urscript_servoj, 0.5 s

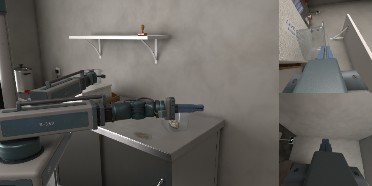R joints -15 8 14 -91 -17 1, 697 -71 273, 100 -5 0, 0 0 100, 0. L joints 73 46 43 91 26 -1, 154 875 270, -16 99 -1, 0 1 100, 6. Torso joints 683. Camera 423 -972 563, 5 97 -24, 100 -5 -2
servoj([-0.2589, 0.008, 0.014, -1.5877, -0.3046, 0.0210]) # right
rq_move(255) # right
servoj([1.2799, 0.046, 0.043, 1.5833, 0.4480, -0.0149]) # left
rq_move(234) # left
set_torso([0.683])

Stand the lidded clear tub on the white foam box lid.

rq_move(239) # right
servoj([1.2967, 0.047, 0.044, 1.5605, 0.5369, 0.0075]) # left
rq_move(254) # left
